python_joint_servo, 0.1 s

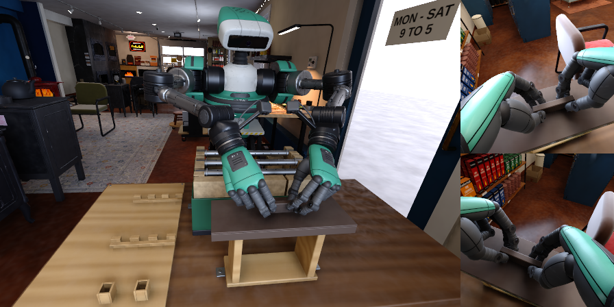R joints 96 23 -95 60 -94 40 -131, 709 -27 184, -2 47 -88, 100 1 -1, 7, tips 15 35 124, 24 57 125, 7 57 124, -10 41 57, -22 41 52. L joints 102 23 -106 63 92 -35 53, 707 31 188, 0 -47 -88, -100 -1 0, 7, tips 14 -38 123, 24 -59 125, 5 -60 124, -10 -41 57, -21 -41 52. Torso joints 246. Base. Camera 1071 -157 455, -92 12 -38, 11 99 4
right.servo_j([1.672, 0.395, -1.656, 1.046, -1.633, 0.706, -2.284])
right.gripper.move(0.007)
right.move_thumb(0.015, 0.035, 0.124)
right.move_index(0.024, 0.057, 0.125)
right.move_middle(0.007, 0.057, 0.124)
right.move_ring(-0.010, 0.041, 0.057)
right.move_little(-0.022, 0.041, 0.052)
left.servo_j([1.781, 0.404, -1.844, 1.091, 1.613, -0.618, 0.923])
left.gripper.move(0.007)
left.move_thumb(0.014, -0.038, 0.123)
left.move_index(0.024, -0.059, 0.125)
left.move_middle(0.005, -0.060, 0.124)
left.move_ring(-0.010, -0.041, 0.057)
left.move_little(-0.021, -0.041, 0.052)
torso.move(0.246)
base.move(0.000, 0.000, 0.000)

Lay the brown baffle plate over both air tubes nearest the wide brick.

right.servo_j([1.753, 0.485, -1.664, 1.225, -1.672, 0.762, -2.168])
right.gripper.move(0.000)
right.move_thumb(0.018, 0.059, 0.114)
right.move_index(0.021, 0.044, 0.119)
right.move_middle(0.006, 0.048, 0.120)
right.move_ring(-0.010, 0.042, 0.056)
right.move_little(-0.021, 0.041, 0.051)
left.servo_j([1.881, 0.488, -1.859, 1.266, 1.568, -0.665, 1.038])
left.gripper.move(0.000)
left.move_thumb(0.018, -0.061, 0.113)
left.move_index(0.022, -0.047, 0.120)
left.move_middle(0.005, -0.052, 0.120)
left.move_ring(-0.011, -0.042, 0.056)
base.move(0.000, 0.000, -0.001)
